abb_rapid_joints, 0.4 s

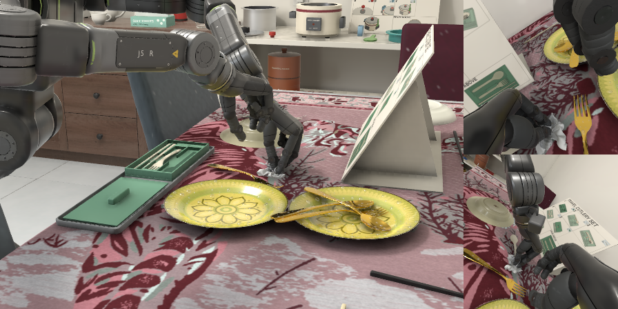R joints 88 72 -93 117 84 -30 -2, 475 -208 877, 17 18 -97, 66 71 25, 25, tips 15 27 124, 24 67 125, 6 67 125, -10 40 66, -21 39 59. L joints 93 5 -112 80 56 -47 82, 537 -104 766, -9 -13 -99, -96 28 5, 0, tips 18 -41 125, 25 -52 126, 4 -40 122, -10 -43 56, -22 -42 51. Torso joints 227. Base. Camera 479 -1302 1197, -3 95 -32, 100 3 -1
T_ROB_R: MoveAbsJ [88.5,71.7,-93.1,117.3,84.2,-30.4,-1.6], vmax, fine, tool0;
T_ROB_R: g_MoveTo 25.4;
T_ROB_R: Set_thumb [15.3,26.5,124.2];
T_ROB_R: Set_index [23.9,66.7,124.8];
T_ROB_R: Set_middle [6.3,67.2,125.2];
T_ROB_R: Set_ring [-9.8,40.1,66.1];
T_ROB_R: Set_little [-21.4,38.6,59.1];
T_ROB_L: MoveAbsJ [93.1,5.0,-112.3,80.1,56.0,-47.3,82.1], vmax, fine, tool0;
T_ROB_L: g_MoveTo 0.0;
T_ROB_L: Set_thumb [18.0,-41.1,125.0];
T_ROB_L: Set_index [24.6,-51.7,126.1];
T_ROB_L: Set_middle [4.2,-40.5,121.9];
T_ROB_L: Set_ring [-9.9,-43.3,56.3];
T_ROB_L: Set_little [-22.1,-42.0,51.0];
Set_torso [226.8];
Set_base [0.0,0.0,0.0];

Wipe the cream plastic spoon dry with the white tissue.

T_ROB_R: MoveAbsJ [88.4,71.6,-93.2,117.3,84.1,-30.3,-1.6], vmax, fine, tool0;
T_ROB_R: g_MoveTo 25.7;
T_ROB_R: Set_thumb [15.5,26.5,124.2];
T_ROB_R: Set_index [23.9,66.9,124.9];
T_ROB_R: Set_middle [6.3,67.1,124.4];
T_ROB_R: Set_ring [-9.8,40.1,66.2];
T_ROB_R: Set_little [-20.8,38.7,58.7];
T_ROB_L: MoveAbsJ [94.2,9.1,-113.6,82.9,56.1,-45.6,81.3], vmax, fine, tool0;
T_ROB_L: Set_thumb [16.7,-60.5,117.2];
T_ROB_L: Set_index [20.9,-39.2,121.2];
T_ROB_L: Set_middle [4.9,-39.1,121.4];
T_ROB_L: Set_ring [-10.0,-43.5,56.2];
T_ROB_L: Set_little [-21.7,-42.1,51.0];
Set_base [0.0,-0.1,0.0];
